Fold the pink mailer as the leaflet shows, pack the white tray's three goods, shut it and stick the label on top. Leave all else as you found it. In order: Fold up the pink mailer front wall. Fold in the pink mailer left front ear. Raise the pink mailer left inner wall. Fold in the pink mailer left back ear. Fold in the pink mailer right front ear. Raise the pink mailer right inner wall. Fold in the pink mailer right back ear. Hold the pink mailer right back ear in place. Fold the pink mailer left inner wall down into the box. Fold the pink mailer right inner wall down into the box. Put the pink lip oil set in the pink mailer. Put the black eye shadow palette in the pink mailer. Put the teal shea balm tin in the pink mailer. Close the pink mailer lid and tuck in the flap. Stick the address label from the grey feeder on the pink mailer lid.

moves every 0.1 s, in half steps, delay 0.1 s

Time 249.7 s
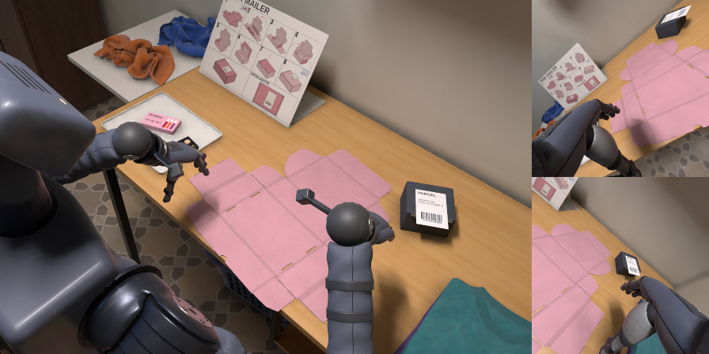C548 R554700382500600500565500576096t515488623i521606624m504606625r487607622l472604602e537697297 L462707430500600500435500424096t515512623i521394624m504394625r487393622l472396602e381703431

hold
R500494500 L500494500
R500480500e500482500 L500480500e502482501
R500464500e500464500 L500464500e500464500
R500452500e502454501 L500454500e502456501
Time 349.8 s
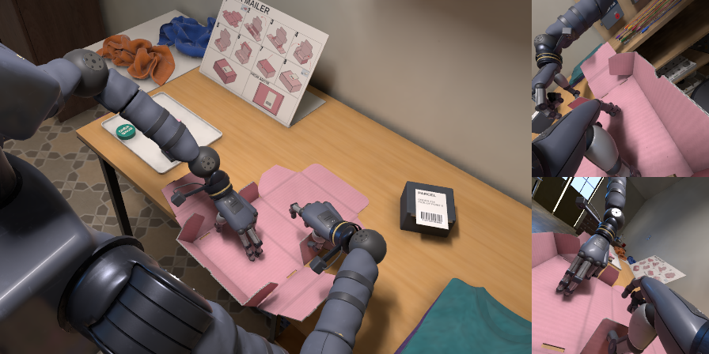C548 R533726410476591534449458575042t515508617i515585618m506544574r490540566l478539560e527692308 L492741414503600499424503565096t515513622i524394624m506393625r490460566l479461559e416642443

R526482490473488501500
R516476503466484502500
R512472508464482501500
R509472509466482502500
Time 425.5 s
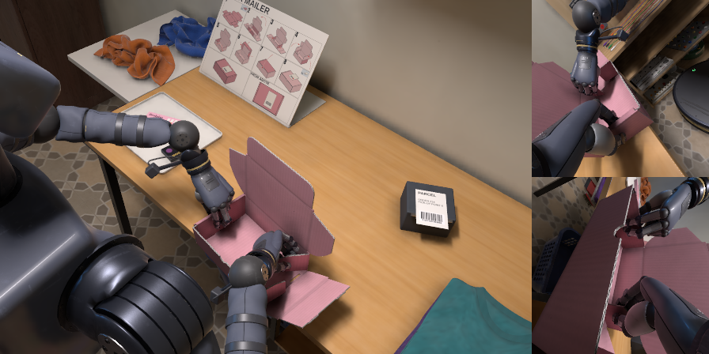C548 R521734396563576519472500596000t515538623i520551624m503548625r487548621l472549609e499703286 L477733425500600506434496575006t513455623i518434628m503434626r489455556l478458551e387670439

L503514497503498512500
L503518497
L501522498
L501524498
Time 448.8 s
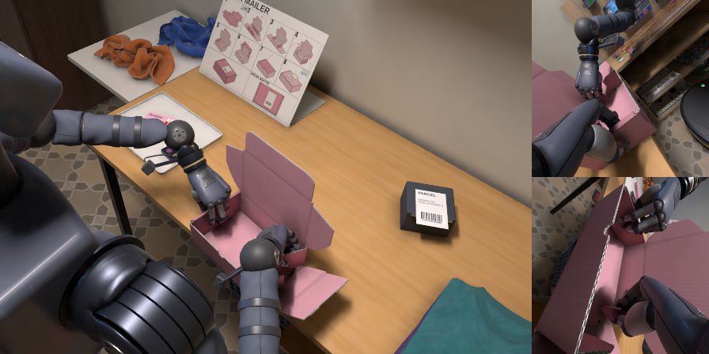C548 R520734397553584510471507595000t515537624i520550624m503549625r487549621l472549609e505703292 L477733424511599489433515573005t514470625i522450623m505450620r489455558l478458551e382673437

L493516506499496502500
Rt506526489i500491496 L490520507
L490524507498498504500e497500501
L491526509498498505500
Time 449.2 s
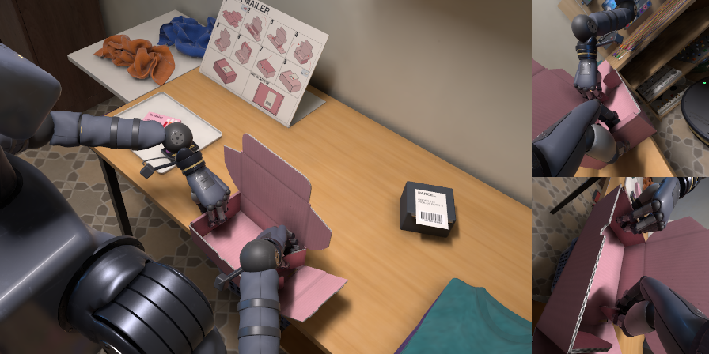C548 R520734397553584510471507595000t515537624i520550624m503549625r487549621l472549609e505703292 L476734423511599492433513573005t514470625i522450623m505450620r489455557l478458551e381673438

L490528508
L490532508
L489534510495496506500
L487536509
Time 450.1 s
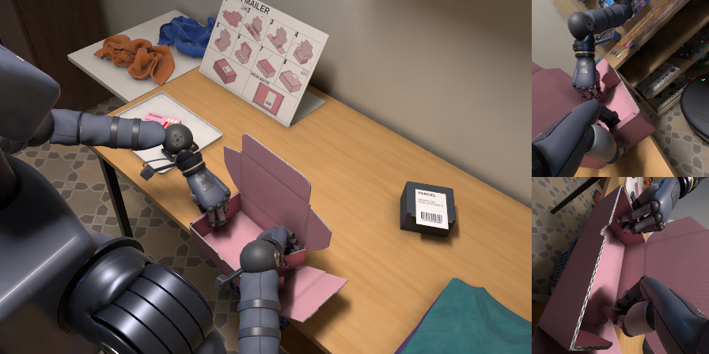C548 R520734396553584510471507595000t515537624i520549624m503549625r487549621l472549609e505703292 L476734424511599494433512573005t514470624i522450623m505450620r489455557l478458551e382672438

L491522509494496508500t500501500i500499500m500499500
L491516509t500502500i500498500m500498500
L494510508498498505500t500503500i500497500m500497500
L496504509498498505500t500504500i500496500m500496500
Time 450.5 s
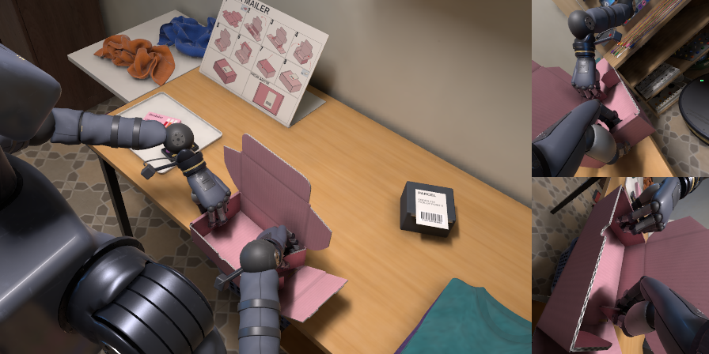C548 R520734397553584510471507595000t515537624i520549624m503549625r487549621l472549609e505703292 L476734424508600495432510573010t514472625i522447624m504447620r489455557l478458551e382672438

L499498508t501509500i500486501m501483503r500501502l501502504
L500496504498498504500t501516499i501471500m501475503r501503504l500501503
L501494503500498504500t501521500i501465500m502465503r501505507l501502506
Rt505526489m502488493 L500494500503498503500t500520500i501473500m501474502r501504506l500500503
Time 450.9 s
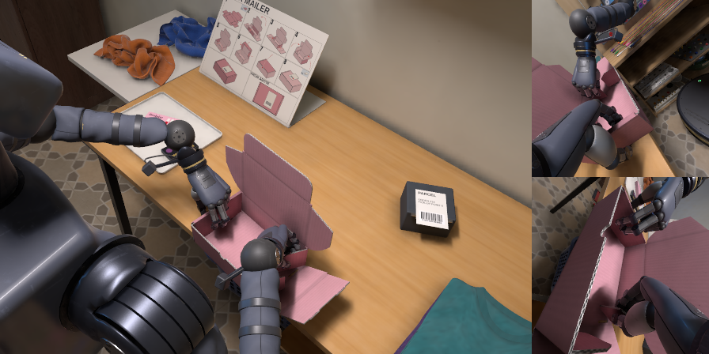C548 R521734397553584510471507595000t515537624i520550624m503549624r488548621l472549609e505703292 L476733425505600495431508572052t515487624i523420625m506421624r490458562l478460554e382671439

L500494500503500503500t500513500m501486501r500502506l500500503
L500492500503500503500i501496501r500501505l500500502
Ri500490495m500491495r500498499 L502488501r500500501
L499472502500500500500
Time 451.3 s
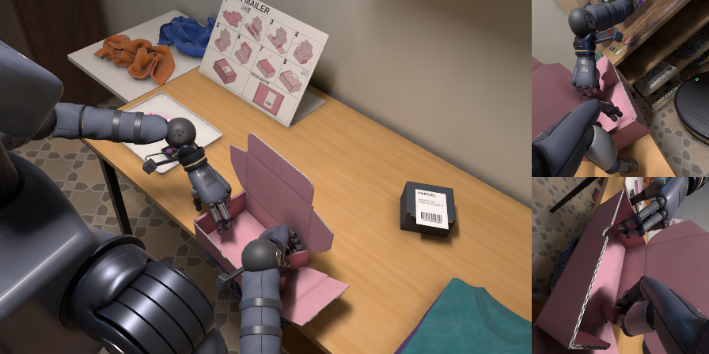C548 R521734397553584510471507596000t516537624i520550624m505549624r488548621l472549609e505703292 L475731425503600497431505572078t515500624i524406625m506407625r490460568l478460558e383670440

L502454501498500499500l501501502
Ri499489495m503487493r500499499 L509442495501494503500
L518444489506486507500
L529462484506476507500
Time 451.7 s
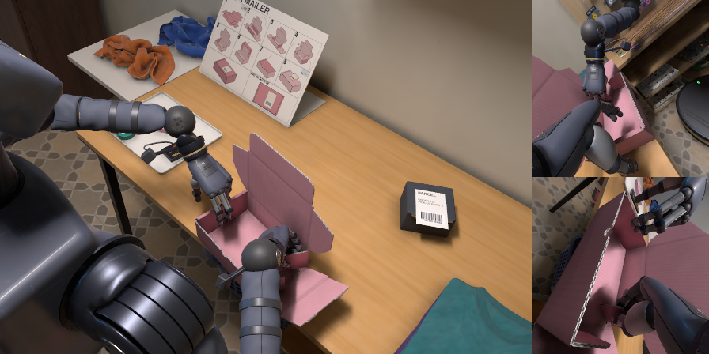C548 R521734397553584510472507596000t515537624i520551624m503548625r487548620l472549609e505703292 L477721424502600498428503570078t515500624i524406626m506407625r490460567l479461560e382666442

Ri500490495m502489493r501500500 L536484479503468503500e517488506
L538496478502464501500
L539502480501464498500
L537514481499464497500
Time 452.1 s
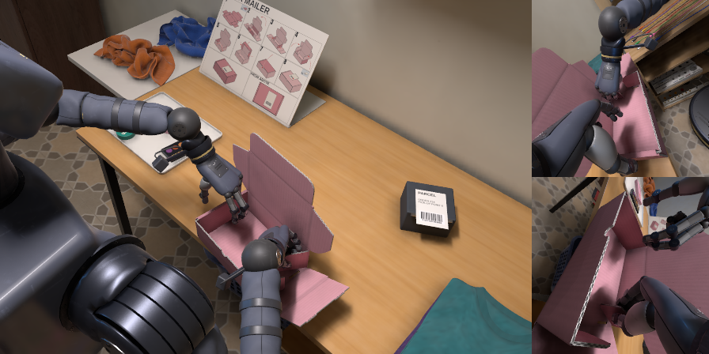C548 R521734397553584510472507596000t515538624i519551624m503549624r488548620l472549609e505703292 L485718420500600500412500548078t515500624i524406626m506407625r490460567l479461560e387664443

L532528482498468499500
Rt504525489m502488493r500499499 L521542488500480500500
L509552495500490500500
L503554499
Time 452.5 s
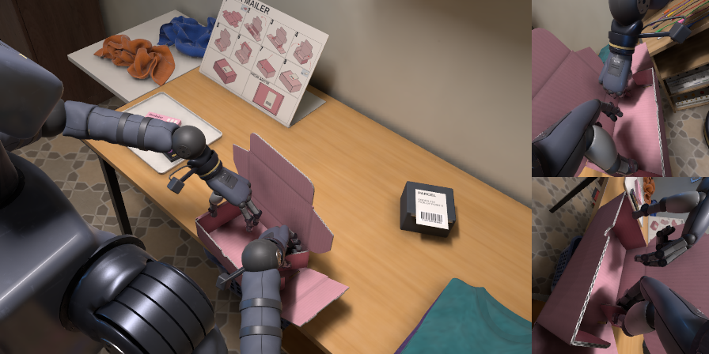C548 R521734397553584510472507596000t515538624i519551624m505549624r488548620l472549609e505703292 L490726417500600499406501533078t515500624i524406626m506407625r490460567l479461560e390669440

Rm500490495 L500554500
L500554500
Rt503525489m501489494r500501500 L500552500
Rm503486492 L500538500
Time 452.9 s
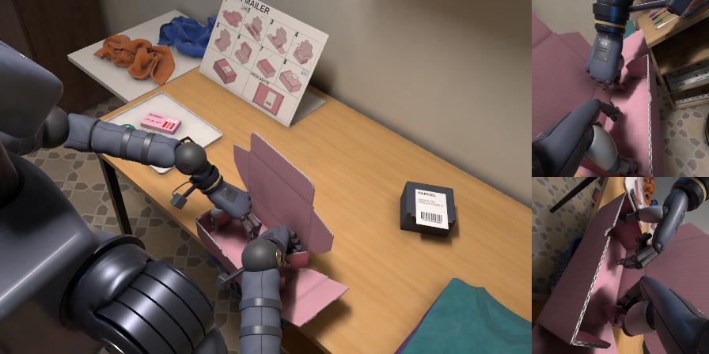C548 R521734397553584510472507596000t515538624i519551624m502549625r488548620l472549609e505703292 L490737417500600499405501533078t515500624i524406626m506407625r490460567l479461560e390674436

L500522500
Rt501525489i501489495m500490494 L500516500
L500516500
L499518502
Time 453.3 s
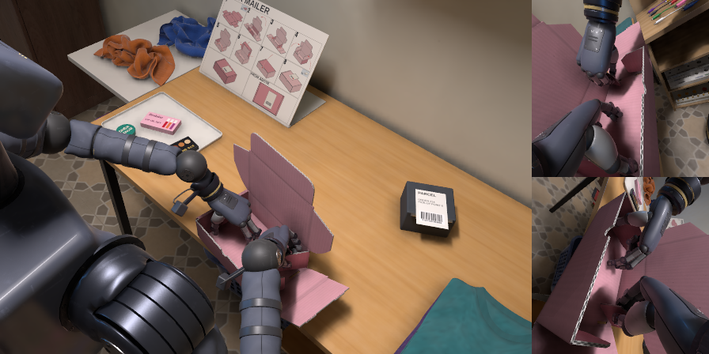C548 R521734397553584510472507596000t515538624i520551624m504549625r488549620l472549609e505703292 L490740417501600499405501533078t515501624i524406626m507408625r490460567l479461560e391675435

Ri499487495m502488493 L499522502m500498501
L497524503t500498500
Rm502487492 Lt500497500m499496501
Lt500496500m499495501
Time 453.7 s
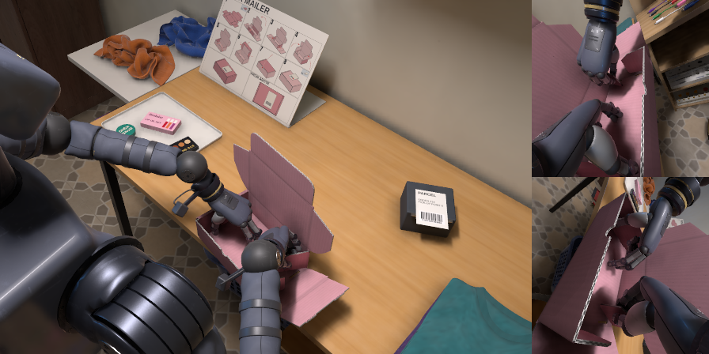C548 R521734396553584510472507596000t514538624i520551625m503549625r488549620l472549609e505703292 L491741417502600500405502533079t515502624i524407626m507410624r490460567l479461560e391676435

Lt500495501i499500499m499494501
R502506501500498500500t501519492i500491496m500491495
R503506493506490496500t500507498i500497499m499497499 Lt501495501
R507506484512480492500t500499500i500501500m500501500r500501500l500501500 Lt501495501m499493502
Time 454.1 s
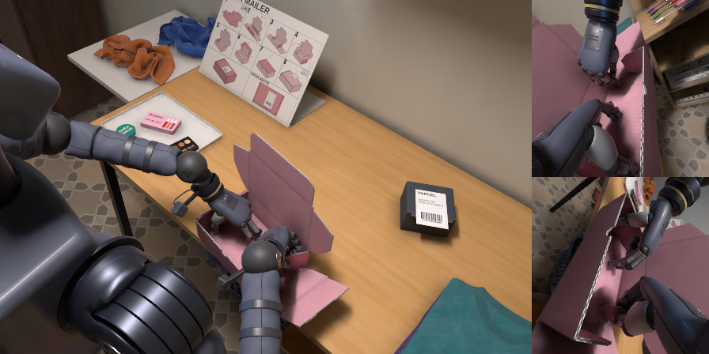C548 R521734396554583513469505595000t514537624i520551625m504549625r488549620l472549609e506702289 L490741417501600500405501533079t515502624i523407625m507409624r490460567l479461560e391675435

R509504480512474492500t500498500i500502500m500502500r500502500l500503500 Lt501494501
R511504481509472495500t500497499i500504500m500503499r500503500l500504500 Li501500501m499493502
R513504486504468502500t500497499i500505500m500504499r500504500l500505500 L497524501499500502500m499492502
R515502487499464508500t501489500i500514501m500513500r499515501l500519500 Lt501494501
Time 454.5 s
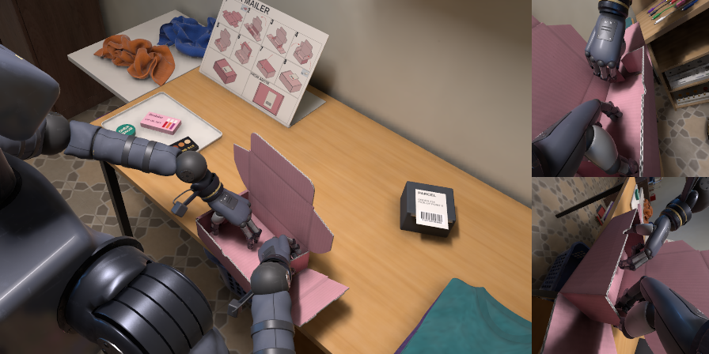C548 R523735392552580530450500586005t514534624i520554625m504553624r488553620l472553609e517694279 L490740417502600500406502533079t515501624i524407626m507409625r490460567l479461560e391676435

R516500490496466509500t501482501i500520501m500516501r500516501l500522500
R514496489493472510500t501487501m500519501r500519501l500519500 Lt501493501m499491501
R501474487486482516500i501510500r500511500l501510500
R490450484481494522500r500507500l501505500 L497524503m499490501
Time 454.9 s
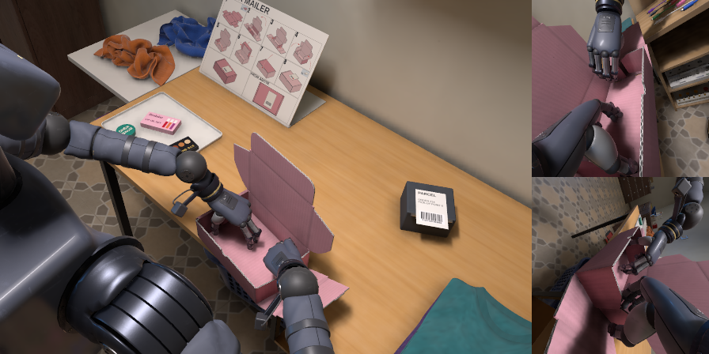C548 R524732389539586535433500574040t515519624i520574626m504573625r487573622l472575610e533680278 L490740417502600500406502533078t515501624i524407626m506409625r490460567l479461560e391676435

R484440482480498526500e530468507 Lt501492501m499489501
R489442482481500529500
R497448481484502530500
R505454480488502532500 Lt500495501i500499500m499496501
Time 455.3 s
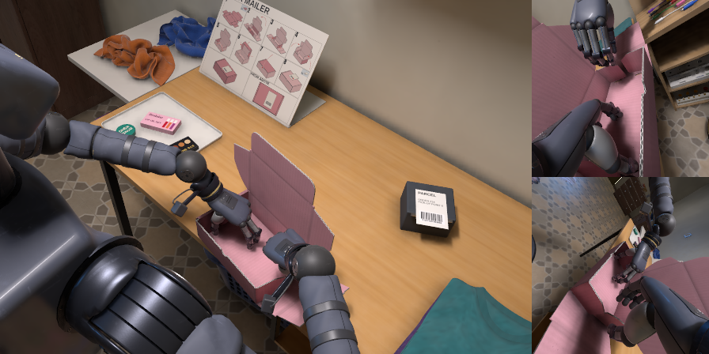C548 R520721385523594524433497574042t515518625i521575626m504575625r487576621l473578610e537675279 L490740417502600500406502533080t515500624i524407626m506405625r490460567l479461560e391675435

R509458480491502531500 Lt500491501i499502500m500504500r500500498l500499499
R513460482491502531500 Lt500485501i499506501m500509500r500500497l500500497
R513460482492502533500 Lt500475500i499510501m500513500r500500497l501500497
R510462483492500532500 Lt501473500i499510501m500513500r500500497l501500497
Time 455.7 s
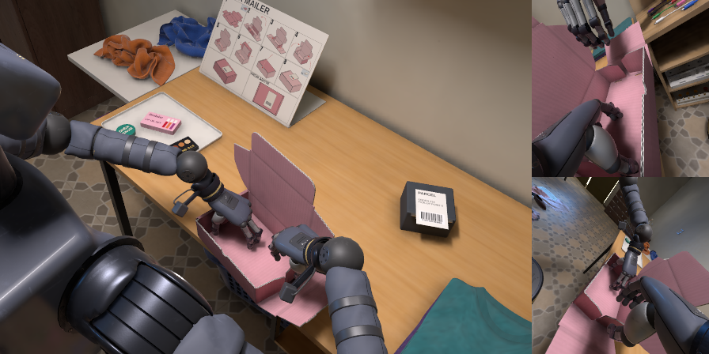C548 R521710379497599516436486576042t515518625i521575626m504575625r487576621l473578610e542666276 L491740417501600500406501533076t515499625i523409626m506408625r490460564l479461557e391675435

R506478492495500520500 Lt501477500i500508500r500500497l501499497
Lt501487500i500505500m500501500r500500497
R503502503 Lt500495500i500501500m500496500r500500497l500500498
Lt500501500i500498500m500494500r500500497l500500498
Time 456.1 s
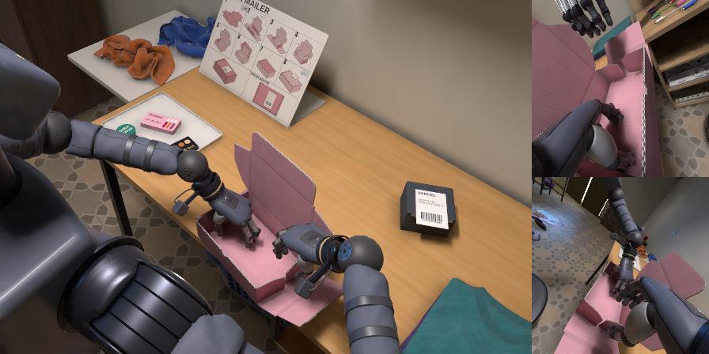C548 R521707377489598514438482576042t515518625i521575626m504575625r487576621l473578610e543664276 L491740417500600500406500533060t515489625i523414626m506415625r491460561l479460554e392675435

Lt500503500i500497500m500495500
Lt500505500i500495499m500496500r499499499l500499499
R501502503 Lt500506500m500497500r499498500l500499500
R499500502 Lt500506500r499498501l500500502
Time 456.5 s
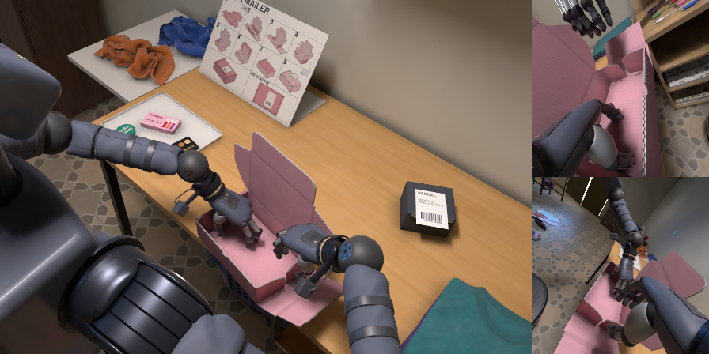C548 R521707377489598514438482576042t515518625i521575626m504575625r487576621l473578610e543664276 L491740417501600500406501533065t515491625i523411626m506410625r490460559l479460553e392675435

Lt500506500i500498500m500498500r500499502
Lt500506500r500500503l500501503
Li500499500r500501503
Lm500497501l501500502
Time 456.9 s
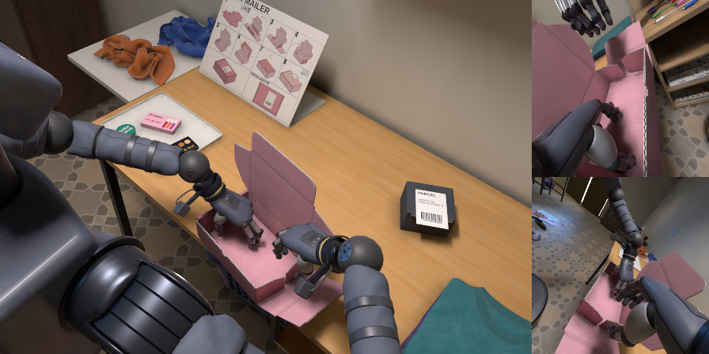C548 R521707377489598514438482576042t515518625i521575626m504575625r487576621l473578610e543664275 L491740417500600500406500533068t515492625i523408626m506410625r490459562l478460556e392675435

Rt500499500i500502500 Lt500506500r500500502l501500502
Rt500493501i501509502m500505501r500494498l500499500
Rt500482501i501516501m501515501r501478487l502484496
Rt500475499i502525499m501525500r502467467l506466481
Rt500476497i502522497m502525499r502472453l506463459
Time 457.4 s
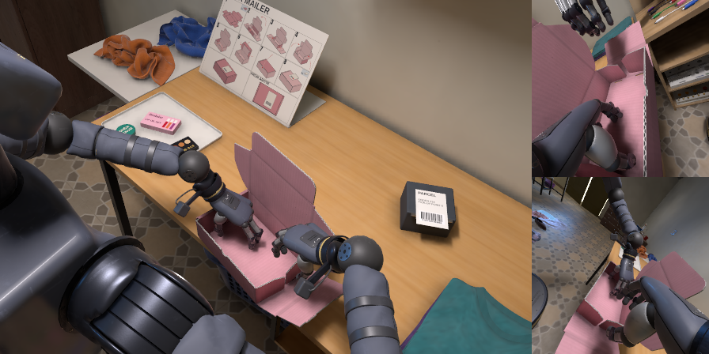C548 R521707377489598514438482576064t515507626i522587627m505585627r488561614l474568608e543664275 L491740417501600500406500533068t515492625i523408625m506410625r490459564l479460558e392675435

Rr501488462l502478458
Rm501508499r501498478l500496472
Rt500498500l501501490
Rl501501496
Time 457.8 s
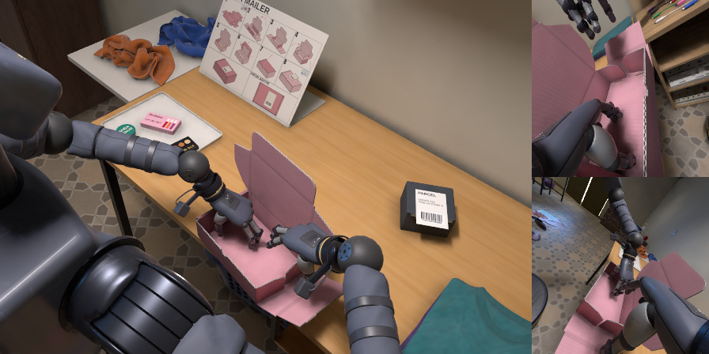C548 R521707377489598514438482576096t515488623i524606624m506606625r490541569l478539563e543664275 L491740417501600500406500533068t515492625i523408625m506410625r490459564l479460558e392675435

Rr500500498l501500497
hold
Lr500501501
R508504493503500503500t500508501i500489501m500492500 Lt500507499i500499500m500497500
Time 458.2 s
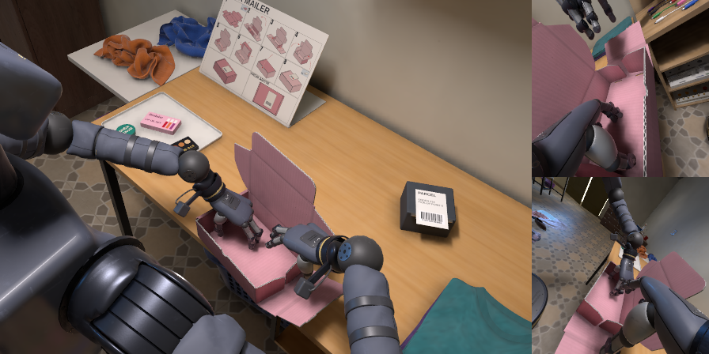C548 R521707377489598514438482576096t515488623i524606624m506606625r490540566l479539560e543664275 L491740417501600500406500533068t515492625i523408625m506410625r490459564l479460558e392675435

R523506473511500509500t500511501i500485501m500488500 Ll500500501
R536508459518500514500t500512501i500487500m500488500
R540508454519500515500t500512500i500489500m500488500 Lt500507500
R539508456518500514500t500512500i500488500m500488500
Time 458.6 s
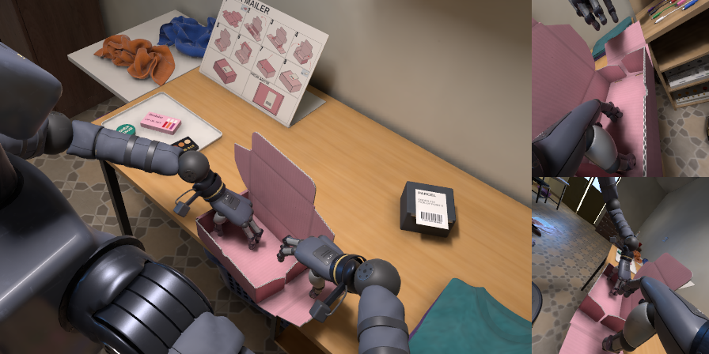C548 R527708369480595525440468573075t515501624i523589625m506593625r490540566l479539560e540659265 L491740417501600500406501533069t515492624i524407625m506410625r490460565l479460559e392675435

R539510458517500516500t500513500i500487500m500488500
R539510458519500517500t500512500i500490500m500488500
R538510455519500515500t500509500i500495500m500495500
R537514457518498514500t500503500m500495500e474524484
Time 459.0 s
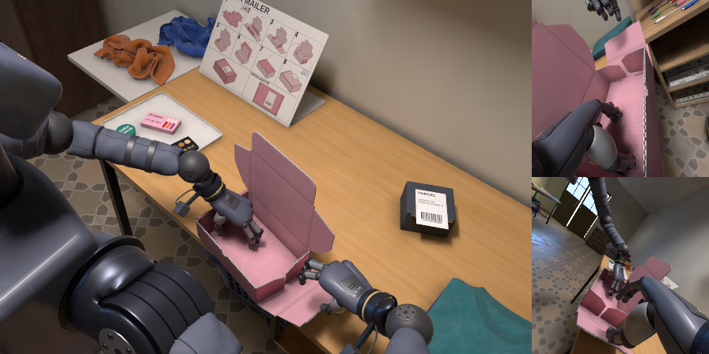C548 R535709360469587539445451568046t515516624i523576625m506579625r490540566l479539560e534661258 L491740417501600500406500533069t515492624i524407625m506409625r490460565l479460559e392675435

R535520461518498514500t500502500i500499500m500497500e478528495
R533528466518500514500t500506499i500495499m500495499r500500499l500500499
R530536467516500514500t500502500i500499500m500498500r500500501l501500500
R522544475514500513500t501508499i500496500m500496499r500500499l500500499
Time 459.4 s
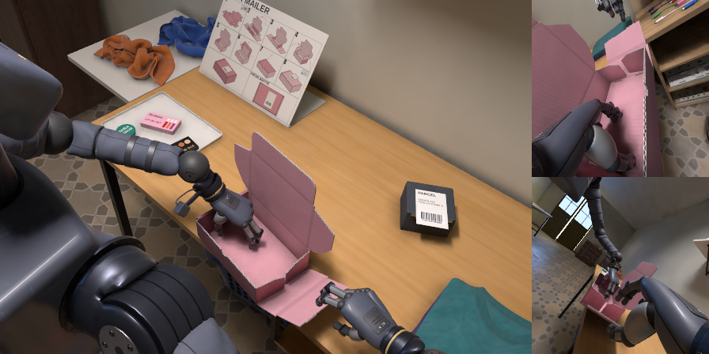C548 R542714351460577550451436560038t515520624i523573625m506574625r490540566l479539559e529669259 L491740417501600500406500533069t515492624i524407625m506409625r490460565l479460559e392675435

R512552488511500509500t500498500i500502500m500501500r500500501l500500501
R506558496507498508500i500502500
R505560498506498507500
R505560498506500505500e496532538
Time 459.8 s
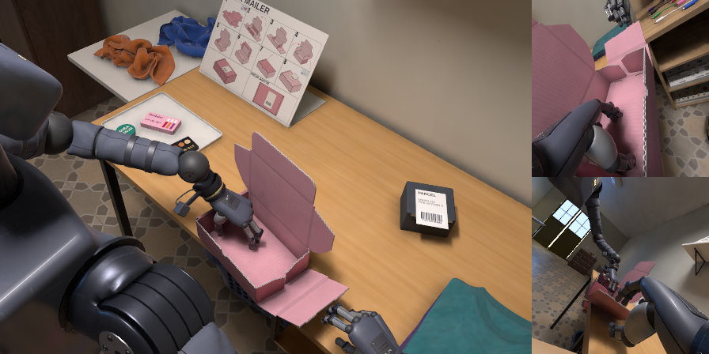C548 R544726349455570555456429554041t515519624i524575625m506575625r490540566l479539560e526679266 L491740417501600500406500533069t515492624i524407625m506409625r490460565l479460559e392675435

R503560497506500505500l500500499
R492548512
R471526540
R461498553500500500500
